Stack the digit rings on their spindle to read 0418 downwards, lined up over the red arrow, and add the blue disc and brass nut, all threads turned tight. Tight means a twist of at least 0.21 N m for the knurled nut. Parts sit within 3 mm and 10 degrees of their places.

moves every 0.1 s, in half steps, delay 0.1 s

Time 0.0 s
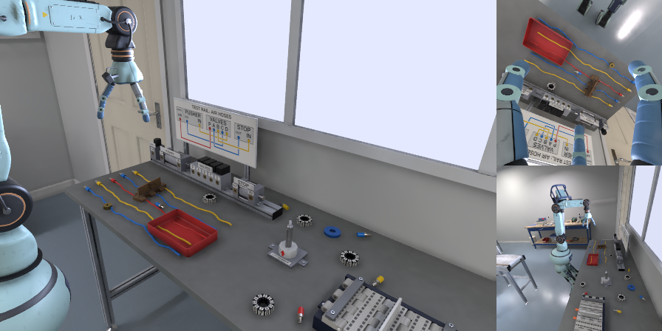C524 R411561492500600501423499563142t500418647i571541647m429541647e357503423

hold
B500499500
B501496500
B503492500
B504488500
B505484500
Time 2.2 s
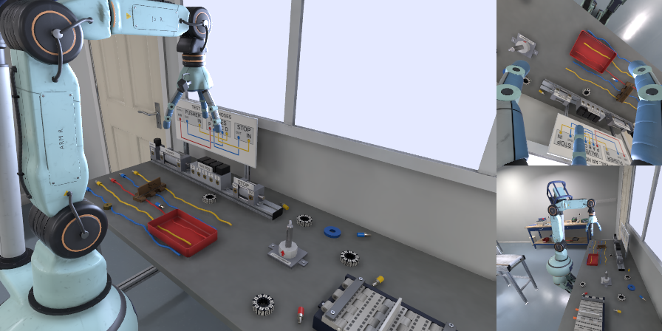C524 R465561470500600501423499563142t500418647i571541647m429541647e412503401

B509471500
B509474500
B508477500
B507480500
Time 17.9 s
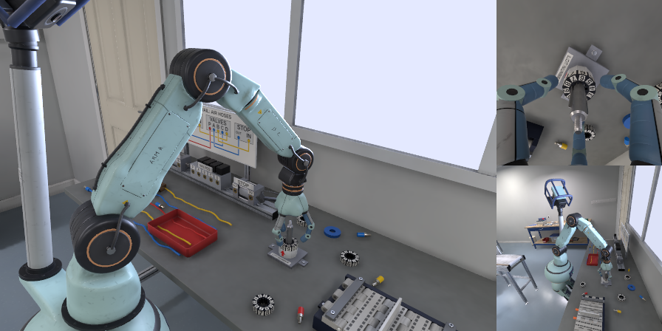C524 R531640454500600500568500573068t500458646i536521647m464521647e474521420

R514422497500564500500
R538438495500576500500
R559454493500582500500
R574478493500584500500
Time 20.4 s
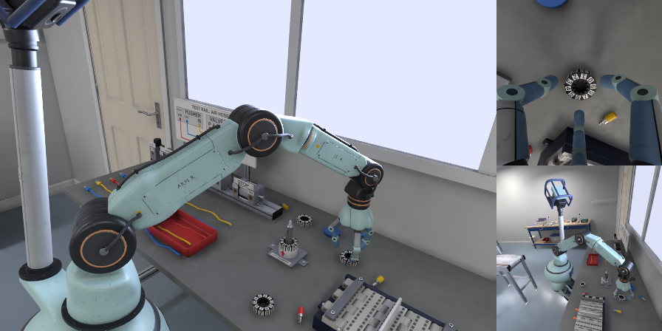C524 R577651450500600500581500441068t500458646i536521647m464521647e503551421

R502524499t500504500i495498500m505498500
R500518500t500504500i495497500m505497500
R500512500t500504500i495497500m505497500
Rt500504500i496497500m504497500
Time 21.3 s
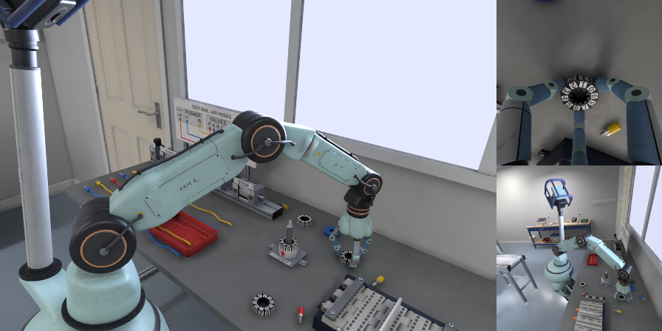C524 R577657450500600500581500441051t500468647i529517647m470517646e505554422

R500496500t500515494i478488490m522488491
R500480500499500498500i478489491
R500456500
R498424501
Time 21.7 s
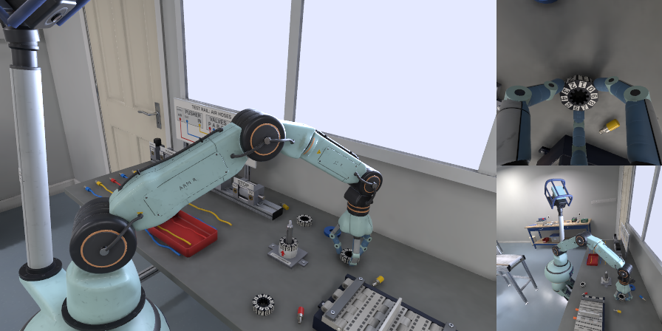C524 R577654450500600500581500441048t500468646i528515646m471516646e504553422

R496396500
R481386502
R464392504
R454420507
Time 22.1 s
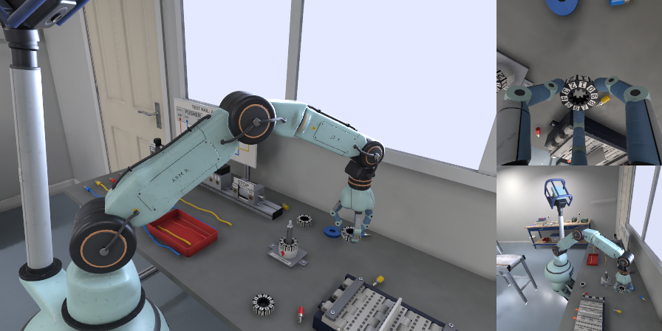C524 R575632450501600500581499441048t500468646i528515646m471516646e498543420

R453454505499498503500
R460476504499488503500
R464486504500474500500
R467492505500454500500
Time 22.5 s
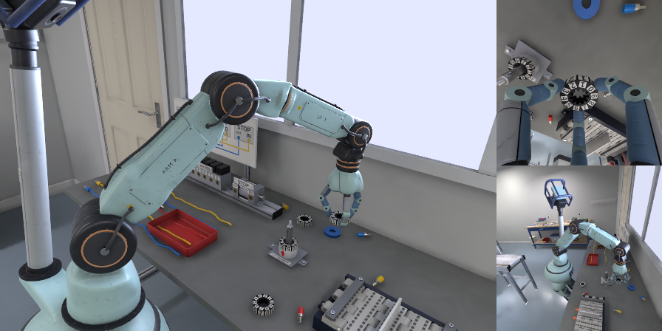C524 R565623451500600500584500446048t500468646i528515646m471516646e489533419

R466496503499436503500
R466498503499422503500
R469500504501414502500
R466502503501410502500
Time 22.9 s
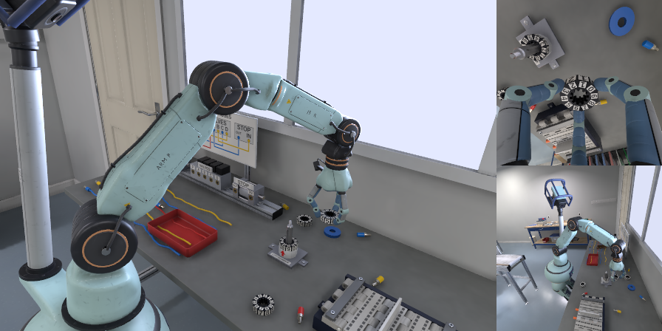C524 R558622451500600500600500494048t500468646i528516646m471516646e484527418

R466500503498410501500
R467502505498412501500
R467502505501412502500
R466502503501412502500
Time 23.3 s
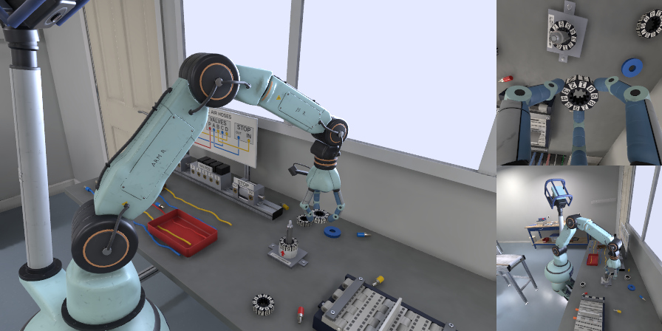C524 R550622452500600500582500558048t500468646i528516646m471516646e479524418

R468500502498412501500
R469502504498412501500i478490491m522490491
R467502505501412502500
R466502503501410502500
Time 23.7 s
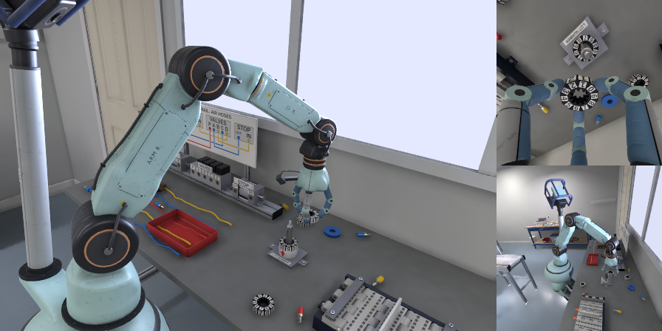C524 R543623453500600500528500596048t500469646i528516646m471516646e475520417

R466500503500412500500
R466502503498420501500
R468502502498434501500
R469502504500452500500
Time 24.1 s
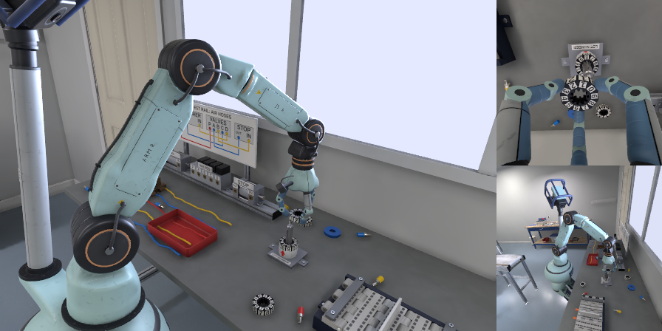C524 R536623453500600500467500594048t500469645i528516646m472516646e470518417

R470500503501470502500
R483500502
R496500500500496500500
hold
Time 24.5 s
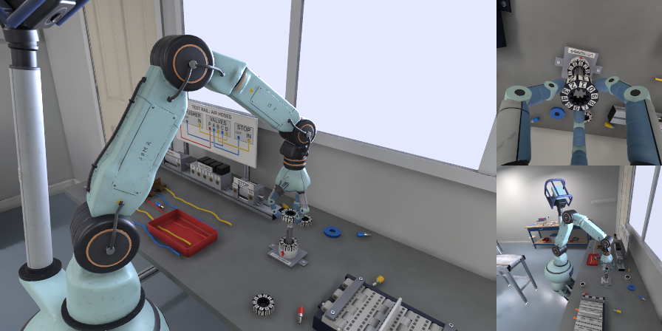C524 R531623454500600500450500586048t500469645i528516646m472516646e467516416

hold
R500508500
R502518499
R502526499
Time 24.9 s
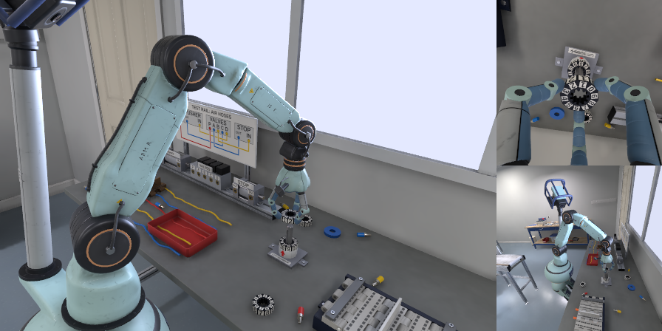C524 R531625454500600500449500586048t500469645i528516646m472516646e467516416

R500528500
R500526500
R500522500
R500522500
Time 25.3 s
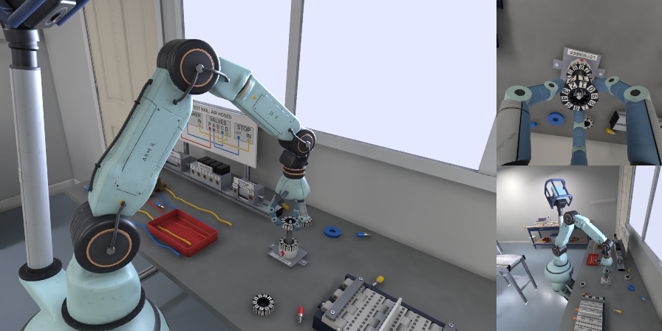C524 R531630454500600500449500586048t500469645i528516646m472516646e469517417

R500526500
R500534500i477491491
R500540500
R500542500
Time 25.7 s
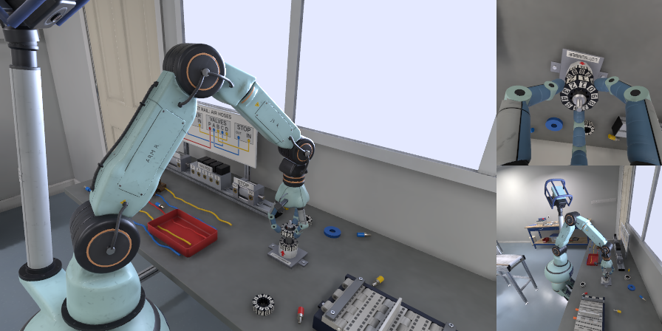C524 R531637454500600500449500586048t500469645i528516646m471516646e472519419

R501536502
R501524502
R500514500t500511497i483493494m517493494
Rt500504499i494497499m506497499
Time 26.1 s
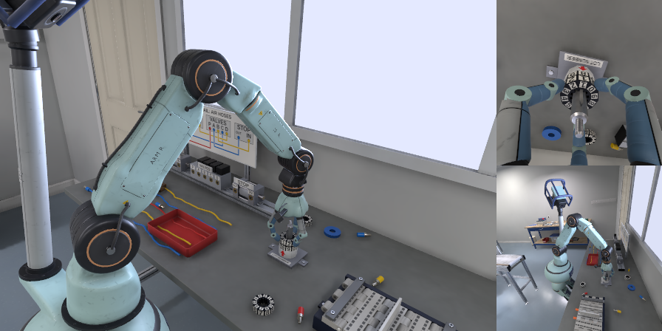C524 R531644454500600500449500586048t500469645i528516646m471516646e475522421

R500500500t500499500i501501500m499500500
Rt500497500i502502500m497501500
Rt500495500i504503500m496502500
Rt500491500i507504500m494504500
Rt500493500
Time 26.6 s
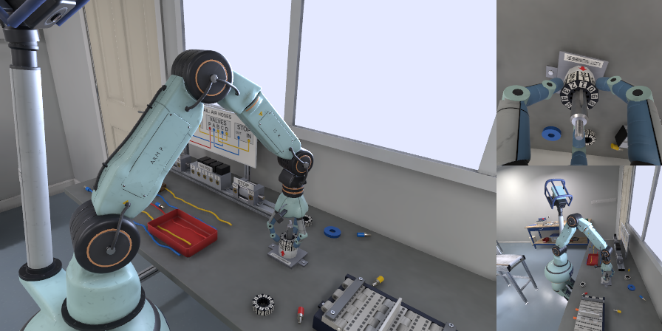C524 R531644454500600500449500586055t500465646i531518646m468517646e475523421

Ri504502500
R500498500t500499501
R500482500
R500460500500502500500
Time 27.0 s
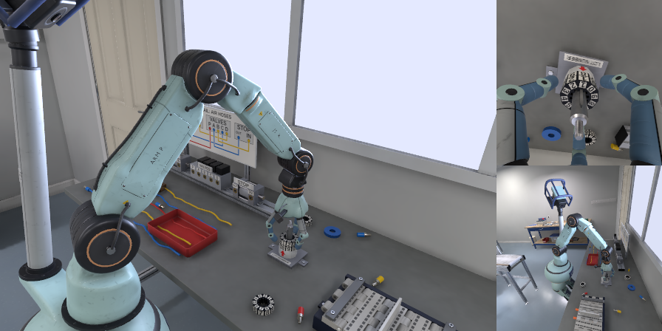C524 R531644454500600500449500586068t500458646i536521646m464521646e475522421

R501430502500514500500
R503410510500524500500
R517414540500530500500
R531434574500532500500
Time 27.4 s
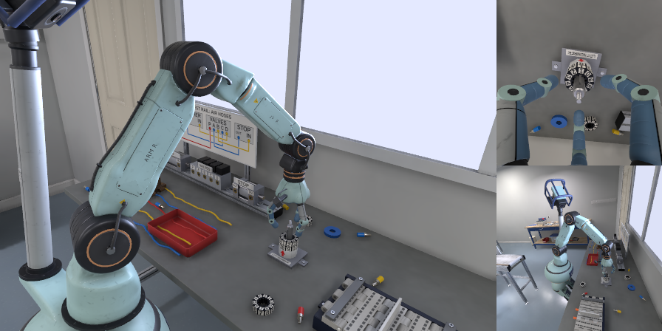C524 R532630455500600500458500591068t500458647i536521646m464521646e470518418

R544470599498528501500
R550496611500522500500
R550510616
R548520612
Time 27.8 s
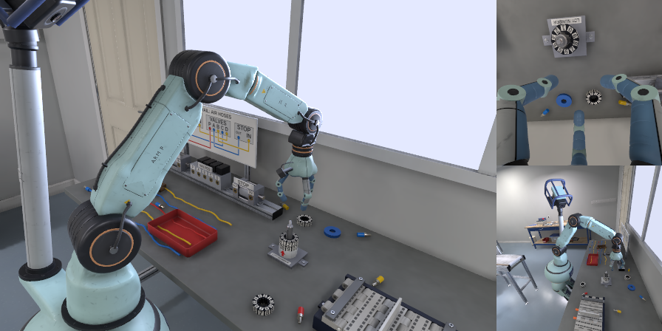C524 R540621474500600499477501597068t500458647i536521646m464521646e475525426

R545544602
R537572584
R524592555502500499500
R511598528
